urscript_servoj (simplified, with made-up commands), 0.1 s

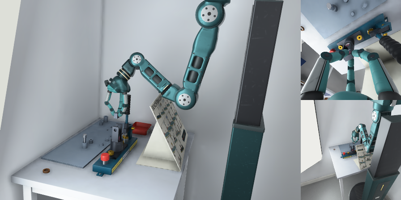R joints -2 4 123 25 -91 159, 419 74 198, -3 10 -99, -83 -56 -4, 12, tips 0 -15 152, 11 6 151, -14 8 151. Torso joints 799. Base. Camera -79 1113 563, 31 -92 -25, -94 -34 8
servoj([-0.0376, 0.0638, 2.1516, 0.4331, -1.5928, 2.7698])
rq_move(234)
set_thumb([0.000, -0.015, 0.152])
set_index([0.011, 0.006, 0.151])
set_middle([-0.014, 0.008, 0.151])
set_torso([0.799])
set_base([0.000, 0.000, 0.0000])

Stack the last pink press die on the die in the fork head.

servoj([-0.0921, 0.0098, 2.1814, 0.4202, -1.5357, 2.7962])
rq_move(255)
set_thumb([0.000, 0.001, 0.144])
set_index([-0.005, -0.004, 0.142])
set_middle([0.003, -0.005, 0.140])
set_base([0.000, 0.000, -0.0001])
